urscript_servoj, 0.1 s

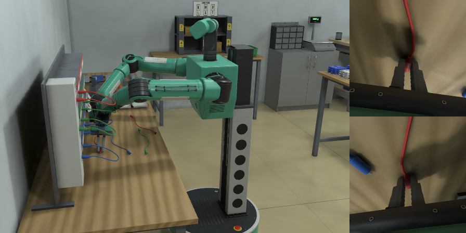R joints 95 21 -119 79 -94 84 -32, 664 -208 15, 0 -42 -91, 100 0 0, 11. L joints 97 10 -122 78 -92 80 -21, 663 110 16, 10 40 -91, -99 0 -11, 11. Torso joints 564. Base. Camera 624 1912 822, -18 -92 -33, -98 19 0
servoj([1.6560, 0.3736, -2.0841, 1.3793, -1.6368, 1.4731, -0.5576]) # right
rq_move(229) # right
servoj([1.6912, 0.1794, -2.1378, 1.3556, -1.6055, 1.4041, -0.3701]) # left
rq_move(229) # left
set_torso([0.564])
set_base([0.000, 0.000, 0.0000])

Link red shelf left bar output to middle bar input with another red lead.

servoj([1.6613, 0.3774, -2.0828, 1.3897, -1.6352, 1.4763, -0.5543]) # right
rq_move(254) # right
servoj([1.7001, 0.1843, -2.1351, 1.3685, -1.6028, 1.4092, -0.3657]) # left
rq_move(254) # left
set_base([0.000, 0.000, 0.0001])
